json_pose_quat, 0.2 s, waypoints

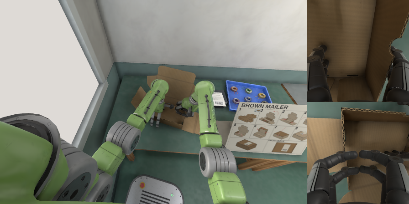R 553 -43 845, 3 25 -97, 5 97 25, 1, tips 19 -8 129, 18 10 131, -18 10 131, -18 -5 127. L 514 102 801, -9 -2 -100, -99 5 9, 126, tips 19 72 147, 18 -75 146, -18 -77 145, -18 74 146. Base. Camera 99 19 1526, 57 16 -80, 26 -96 0
{"right": {"position": [0.553, -0.043, 0.845], "rotation": [0.012, 0.028, 0.991, 0.127], "gripper": 0.001, "thumb": [0.019, -0.008, 0.129], "index": [0.018, 0.010, 0.131], "middle": [-0.018, 0.010, 0.131], "ring": [-0.018, -0.005, 0.127]}, "left": {"position": [0.514, 0.102, 0.801], "rotation": [0.039, 0.689, -0.723, -0.025], "gripper": 0.126, "thumb": [0.019, 0.072, 0.147], "index": [0.018, -0.075, 0.146], "middle": [-0.018, -0.077, 0.145], "ring": [-0.018, 0.074, 0.146]}, "base": [0.000, 0.000, 0.000]}

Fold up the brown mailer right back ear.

{"right": {"position": [0.550, -0.048, 0.826], "rotation": [0.003, 0.029, 0.991, 0.131], "gripper": 0.004, "thumb": [0.019, -0.010, 0.131], "ring": [-0.018, -0.012, 0.132]}, "left": {"position": [0.509, 0.103, 0.790], "rotation": [0.055, 0.689, -0.721, -0.044], "gripper": 0.117, "thumb": [0.018, 0.072, 0.148], "index": [0.018, -0.068, 0.149], "middle": [-0.018, -0.069, 0.148], "ring": [-0.018, 0.074, 0.147]}}
